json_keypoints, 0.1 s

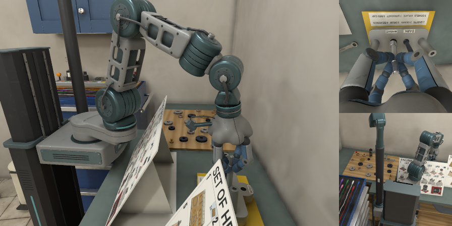R 566 -201 953, 15 8 -99, 70 69 16, 11, tips 0 -16 157, 15 0 157, 0 13 157, -15 0 157. Base. Camera 447 -700 1292, -10 93 -36, 99 11 0
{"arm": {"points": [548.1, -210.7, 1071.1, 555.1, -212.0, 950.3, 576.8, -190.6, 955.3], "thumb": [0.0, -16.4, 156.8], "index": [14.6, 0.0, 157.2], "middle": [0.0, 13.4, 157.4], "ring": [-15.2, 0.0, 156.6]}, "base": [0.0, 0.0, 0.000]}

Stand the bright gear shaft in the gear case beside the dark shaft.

{"arm": {"points": [548.2, -209.7, 1070.0, 559.0, -207.3, 950.1, 573.1, -193.4, 953.3], "thumb": [0.0, -0.5, 148.0], "index": [-9.3, -1.0, 142.2], "middle": [-2.0, -12.6, 140.5], "ring": [3.8, -1.0, 145.5]}}
